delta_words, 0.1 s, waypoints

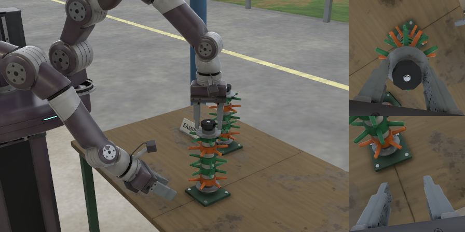R -38 645 965, 69 66 28, 37 0 -93, 50. L 84 493 1060, 0 100 0, -99 0 14, 52. Base. Camera 731, -1 40 91, 100 2 0

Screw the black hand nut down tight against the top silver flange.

R down 1 L near 1 ccw 16 B501500500
